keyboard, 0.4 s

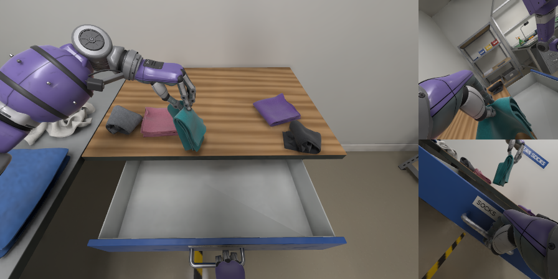R 34 566 26, -3 93 36, -9 -36 93, 0, tips 14 52 120, 20 57 125, 4 52 122, -12 52 120. L -61 279 352, 42 91 -1, -91 42 0, 4, tips 15 -32 125, 22 -51 126, 3 -52 126, -13 -47 122. Base. Head 0 50. Camera 1255, 0 77 64, 100 0 0

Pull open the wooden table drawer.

R> s2 index 0 -1 -2 L> x4
